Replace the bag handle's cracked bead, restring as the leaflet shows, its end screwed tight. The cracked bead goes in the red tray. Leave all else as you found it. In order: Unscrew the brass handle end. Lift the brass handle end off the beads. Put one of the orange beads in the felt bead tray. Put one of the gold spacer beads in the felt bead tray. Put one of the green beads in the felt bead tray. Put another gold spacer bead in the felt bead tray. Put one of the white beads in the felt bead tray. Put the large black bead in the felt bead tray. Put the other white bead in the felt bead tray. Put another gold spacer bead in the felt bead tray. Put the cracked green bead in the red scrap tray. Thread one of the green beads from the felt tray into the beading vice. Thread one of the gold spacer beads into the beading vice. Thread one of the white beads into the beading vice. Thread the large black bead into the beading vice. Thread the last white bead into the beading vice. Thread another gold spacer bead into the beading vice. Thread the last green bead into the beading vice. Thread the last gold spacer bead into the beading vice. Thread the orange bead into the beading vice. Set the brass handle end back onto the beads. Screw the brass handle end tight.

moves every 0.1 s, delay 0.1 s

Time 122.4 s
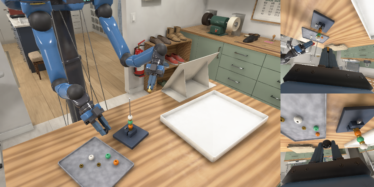C531 R462652414560573467548500588028e381636492 L512625463475567430594500466005e476620554

R522453516
R521453516
R521453517
R523455518
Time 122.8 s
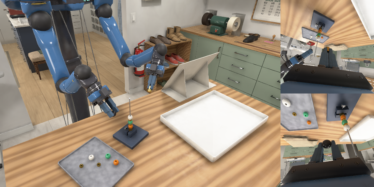C531 R472631421560573467548500588028e390633488 L512625463475567430594500466005e476620554

R528463522
R532473525
R528486522
R521497516
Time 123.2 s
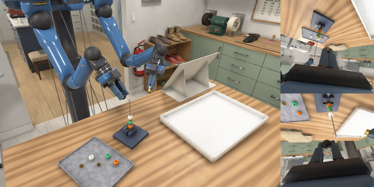C531 R484615431560573467548500588028e403627485 L512625463475567430594500466005e476620554

R511504508
R502507502
R499507500
R499505500
